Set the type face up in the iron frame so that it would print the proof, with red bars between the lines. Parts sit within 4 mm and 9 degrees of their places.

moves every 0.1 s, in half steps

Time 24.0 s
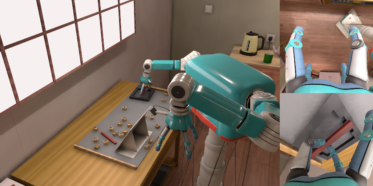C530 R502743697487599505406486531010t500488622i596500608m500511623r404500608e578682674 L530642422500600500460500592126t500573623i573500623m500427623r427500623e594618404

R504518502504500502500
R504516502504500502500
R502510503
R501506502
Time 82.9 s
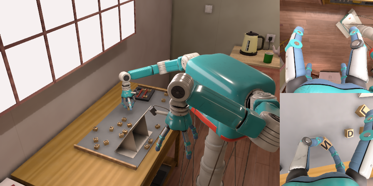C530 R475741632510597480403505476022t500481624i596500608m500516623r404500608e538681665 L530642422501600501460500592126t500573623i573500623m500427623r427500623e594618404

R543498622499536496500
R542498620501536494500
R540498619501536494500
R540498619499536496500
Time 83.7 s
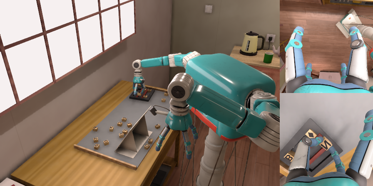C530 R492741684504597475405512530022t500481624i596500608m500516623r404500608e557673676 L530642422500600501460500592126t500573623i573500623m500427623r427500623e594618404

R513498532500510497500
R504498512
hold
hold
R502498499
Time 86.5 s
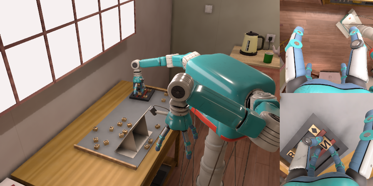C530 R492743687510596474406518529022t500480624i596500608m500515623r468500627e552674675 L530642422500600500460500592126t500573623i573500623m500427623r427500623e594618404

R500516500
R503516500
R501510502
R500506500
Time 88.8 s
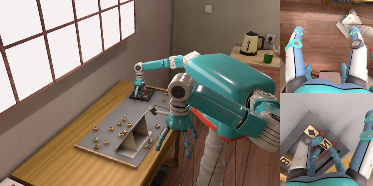C530 R493748686499597477405506529023t500479624i596500608m500515623r469500627e559676675 L530642422500600500460500592126t500573623i573500623m500427623r427500623e594618404

Rt500487499
Rt500485498
Rt500497499m500507500
Rt500503501m500503501r501500499
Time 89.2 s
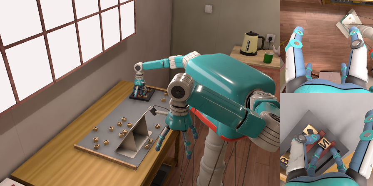C530 R492748686499597477405506529040t500471622i596500608m500524622r476500624e559676675 L530642422500600500460500592126t500573623i573500623m500427623r427500623e594618404

Rt500506502m500501501
Rm500499501
Rt500503501
hold
hold
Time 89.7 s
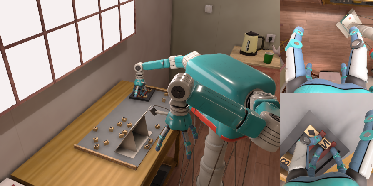C530 R493748686499597477405506529034t500476625i596500608m500523623r477500623e559676675 L530642422500600500460500592126t500573623i573500623m500427623r427500623e594618404

hold
R500490500
R501480502
R507466503502502499500
R520460503
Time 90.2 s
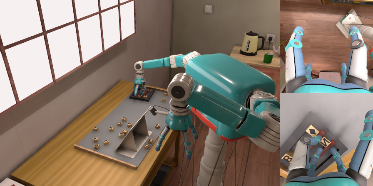C530 R493744686500597478405507530034t500476625i596500608m500523623r477500623e560674677 L530642422500600500460500592126t500573623i573500623m500427623r427500623e594618404

R549470507506506498500
R581484513510512497500
R606496518513516498500
R621500522515518497500
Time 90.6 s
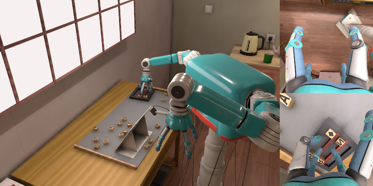C530 R506740688500599483407506536034t500476625i596500608m500523623r477500623e577668680 L530642422501600500460500592126t500573623i573500623m500427623r427500623e594618404

R627502523515518497500e616480491
R623502520516518498500e617514471
R614502519514516500500e611540453
R600502517512514499500e592546447
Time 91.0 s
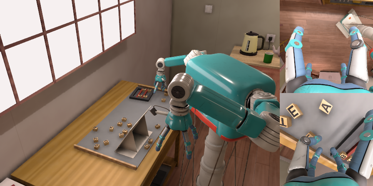C530 R535741694499600496414501550034t500476625i596500608m500523623r477500623e603670674 L530642422501600500460500592126t500573623i573500623m500427623r427500623e594618404

R570500512508510497500e559534458
R536500506505504497500e528518477
R511500502502502499500e509510491
hold
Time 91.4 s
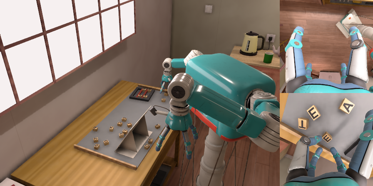C530 R545742696500600500416500554034t500476625i596500608m500523623r476500623e611675668 L530642422500600500460500592126t500573623i573500623m500427623r427500623e594618404

R500498500500500500500
hold
Rt500501499r489500500
Rr483500502
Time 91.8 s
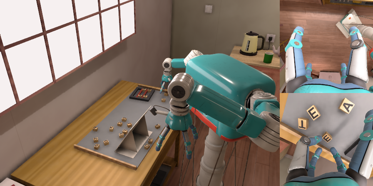C530 R545742696500600500416500555033t500477624i596500608m500523623r472500623e611675668 L530642422500600500460500592126t500573623i573500623m500427623r427500623e594618404

Rt500500499r481500503
Rr481500501
Rr480500499
Rr480500498
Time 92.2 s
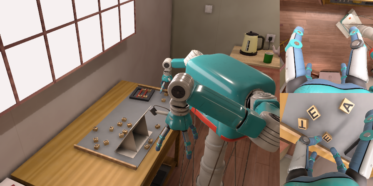C530 R545742696500600500416500555033t500477623i596500608m500523623r448500625e611675668 L530642422500600500460500592126t500573623i573500623m500427623r427500623e594618404

Rr480500496
Rr481500495
Rr481500493
Rr481500492
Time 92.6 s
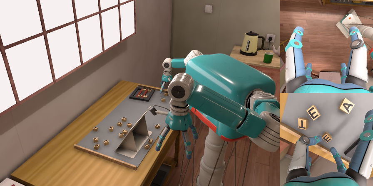C530 R545742696500600500416500555033t500477623i596500608m500523623r425500619e611675668 L530642422500600500460500592126t500573623i573500623m500427623r427500623e594618404

Rr484500492
Rr488500493
Rr491500495
R500500500r493500496
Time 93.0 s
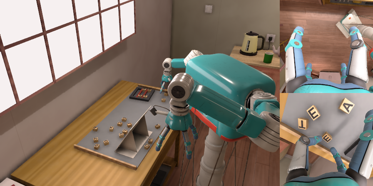C530 R545742696500600500416500555033t500477623i596500608m500523623r409500611e611675668 L530642422500600500460500592126t500573623i573500623m500427623r427500623e594618404

R500506500r494500497e498512494
R498514501500498500500r494500496e496522491
R498524501e492534486
R498534504500498500500r498500498e491534487
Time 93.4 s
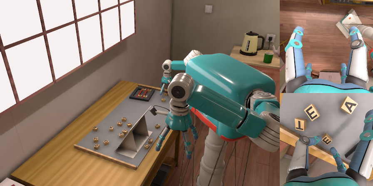C530 R545746696500600500416500554033t500477623i596500608m500523623r403500607e610679666 L530642422500600500460500592126t500573623i573500623m500427623r427500623e594618404

R498530501r499500499
R500522500
R500514500
R501508502
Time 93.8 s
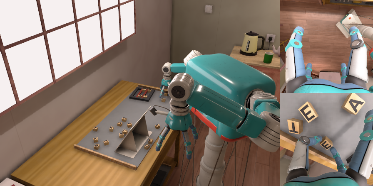C530 R545751696500600500415500553033t500477623i596500608m500523623r402500606e609683665 L530642422500600500460500592126t500573623i573500623m500427623r427500623e594618404

hold
R500498500
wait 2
Rt500505500m500493500
hold
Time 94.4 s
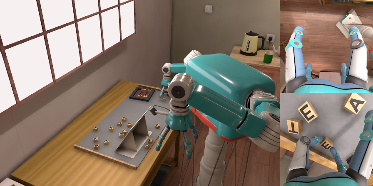C530 R545751696500600500415500553028t500479623i596500608m500521623r402500606e609683665 L530642422500600500460500592126t500573623i573500623m500427623r427500623e594618404

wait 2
Rt500503499m500496499
Rt500504499m500494499
Rm500493499
Rt500505498m500492498
Rt500505497m500491496
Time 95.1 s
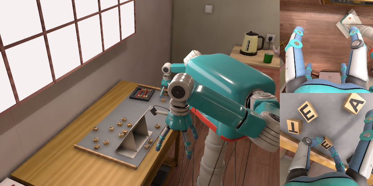C530 R545751696500600500415500553023t500481624i596500608m500517624r402500606e609683665 L530642422500600500460500592126t500573623i573500623m500427623r427500623e594618404

Rt500506496m500491495
hold
hold
R500490500
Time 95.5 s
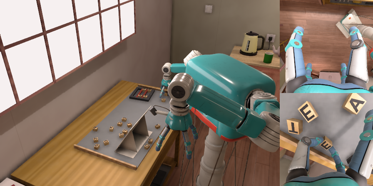C530 R545751696500600500415500553022t500481623i596500608m500517623r402500606e609683665 L530642422500600500460500592126t500573623i573500623m500427623r427500623e594618404

R500480500
R498466501
R493454500500498500500
R469460498499496498500
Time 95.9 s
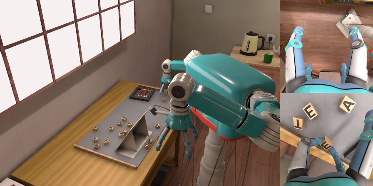C530 R543744696501600500415500553022t500481622i596500608m500517623r402500606e609680666 L530642422500600500460500592126t500573623i573500623m500427623r427500623e594618404

R442474495498494497500
R410488491498490497500
R387496487498488494500
R377498487497486492500
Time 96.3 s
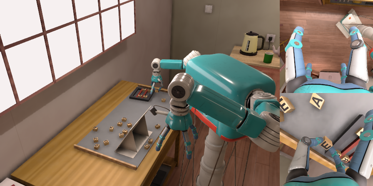C530 R522742694504600499411504546022t500481622i596500608m500517623r402500606e593681672 L530642422500600500460500592126t500573623i573500623m500427623r427500623e594618404

R376498488497486492500
R376498488497488495500
R377496487497488495500
R387496487497488495500
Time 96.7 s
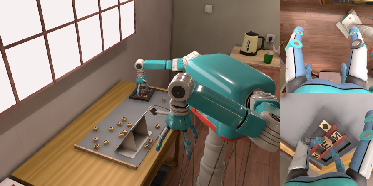C530 R495741691510599497408510537022t500481622i596500608m500517623r402500606e563682674 L530642422500600500460500592126t500573623i573500623m500427623r427500623e594618404

R404496490498488497500
R434498493499492498500
R468498496
R490496500500498500500
